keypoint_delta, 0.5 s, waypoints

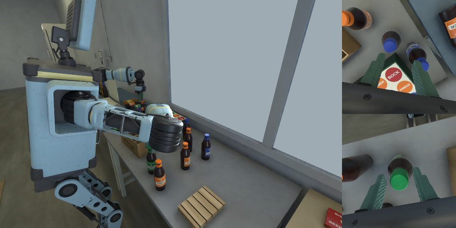R -128 522 698, -14 98 -11, -61 0 79, 47. L -270 448 1276, -9 100 2, 21 -1 98, 47. Base. Camera 1444, -1 42 91, 100 3 0

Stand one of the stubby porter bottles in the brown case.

R500500500472500537528499463 L500500500 B500500500
